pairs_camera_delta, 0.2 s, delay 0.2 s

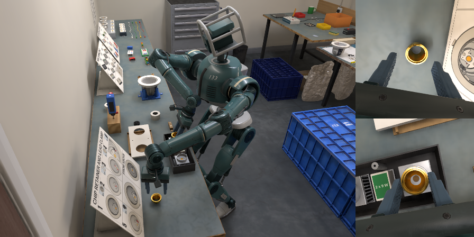R -7 80 1436, -42 80 44, -21 -56 80, 44. L -89 304 1138, 0 82 57, -100 -2 4, 60. Base. Camera 971, 0 -82 -57

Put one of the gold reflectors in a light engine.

R: position x=-1 y=+5 z=+4 grip=-6 | L: position x=+0 y=+0 z=+0 rotation rx=-0.1 ry=+0.0 rz=+0.1
